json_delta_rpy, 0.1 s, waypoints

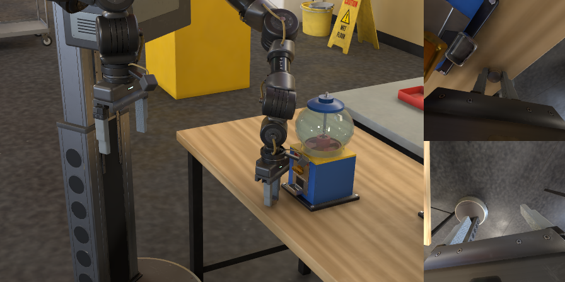R 384 -488 387, 0 0 -100, 0 -100 0, 110. L 475 34 16, 1 0 -100, -8 -100 0, 28. Camera 1130 -1421 909, -46 79 -41, 86 50 0

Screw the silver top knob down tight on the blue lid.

{"right": {"position": {"x": 0.0, "y": 0.3, "z": 0.2}, "rotation": {"roll": 0.0, "pitch": 0.0, "yaw": -0.2}}, "left": {"position": {"x": 1.8, "y": -2.6, "z": 19.9}, "rotation": {"roll": 0.0, "pitch": 0.5, "yaw": 0.0}, "grip": 0.00}}
